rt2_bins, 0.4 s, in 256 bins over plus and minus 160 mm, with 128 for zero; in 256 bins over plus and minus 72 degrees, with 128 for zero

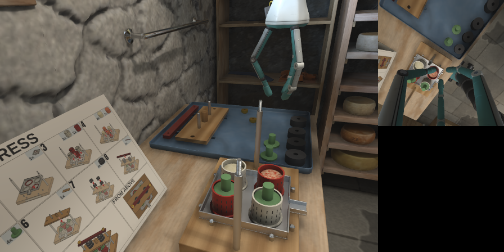R 418 -150 255, 0 1 -100, -100 1 0, 31, tips 0 -22 199, 19 11 199, -19 11 199. Base. Camera 432 450 453, 31 -85 -43, -95 -31 -6

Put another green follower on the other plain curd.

0 129 67 89 128 128 112 209 128 128 128 128 128 128 128 128 128 128 128 128
